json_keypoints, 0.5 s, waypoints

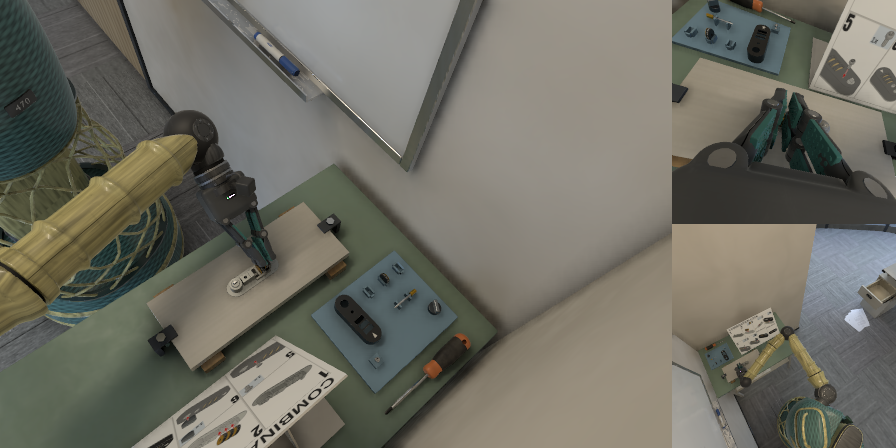R 745 -4 863, 74 -27 -61, -35 -94 0, 7. Base. Camera 971 -269 1595, -17 46 -87, 87 49 10
{"arm": {"points": [656.3, 29.0, 937.1, 749.8, 8.5, 863.5, 740.6, -16.5, 863.5]}, "base": [0.0, 0.0, 0.000]}

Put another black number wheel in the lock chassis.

{"arm": {"points": [655.8, 28.6, 936.6, 752.5, 15.6, 863.6, 738.0, -23.6, 863.4]}, "base": [-0.4, 0.0, 0.001]}
